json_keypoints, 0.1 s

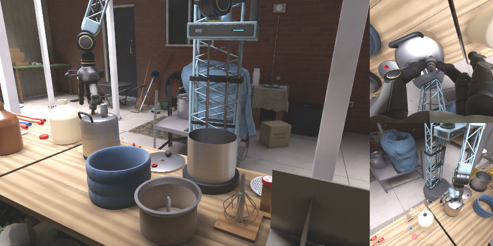R 542 -465 251, 0 0 -100, -63 -78 0, 22, tips 0 -25 175, 30 95 176, 0 21 177, -30 94 176. Camera 1492 297 507, -91 -29 -29, -31 95 1
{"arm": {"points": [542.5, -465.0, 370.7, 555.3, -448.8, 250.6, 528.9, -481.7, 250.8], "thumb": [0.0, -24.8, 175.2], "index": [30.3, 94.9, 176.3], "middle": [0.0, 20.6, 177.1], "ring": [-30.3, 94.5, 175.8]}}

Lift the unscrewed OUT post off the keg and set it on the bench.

{"arm": {"points": [556.0, -471.6, 394.5, 564.1, -461.2, 274.5, 547.0, -482.5, 274.6], "thumb": [0.0, -10.2, 170.3], "index": [30.3, 94.8, 176.3], "middle": [0.0, -0.4, 168.1], "ring": [-30.3, 94.7, 175.7]}}
